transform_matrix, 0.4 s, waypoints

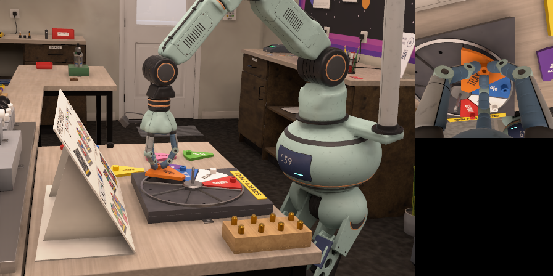R 525 -48 74, 0 0 -100, -87 -49 0, 13, tips 0 -14 146, 13 7 145, -13 8 146. Base. Camera 1178 1100 500, -56 -79 -26, -82 57 5
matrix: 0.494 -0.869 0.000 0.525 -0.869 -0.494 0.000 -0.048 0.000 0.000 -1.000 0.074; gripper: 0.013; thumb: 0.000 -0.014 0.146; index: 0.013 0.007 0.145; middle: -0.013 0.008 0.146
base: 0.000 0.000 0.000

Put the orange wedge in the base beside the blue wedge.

matrix: 0.494 -0.869 0.007 0.526 -0.869 -0.494 0.004 -0.049 0.000 -0.008 -1.000 0.056; gripper: 0.000; thumb: 0.000 -0.012 0.145; index: 0.010 0.006 0.144; middle: -0.009 0.006 0.144
